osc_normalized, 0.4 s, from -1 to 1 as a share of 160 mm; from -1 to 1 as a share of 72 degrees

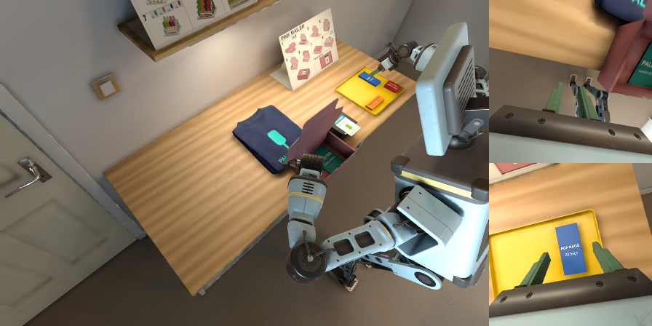R 616 -602 70, 46 1 -89, 0 -100 -1, 81. L 375 304 133, -1 -8 -100, 0 -100 8, 28. Base. Camera 168 800 1090, 40 -36 -84, -67 -74 0

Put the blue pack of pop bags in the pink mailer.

[0.035, 0.005, -0.274, 0.000, 0.000, 0.000, -0.47, 0.000, 0.000, 0.000, 0.000, 0.000, 0.000, 0.49, 0.000, 0.000, 0.000]
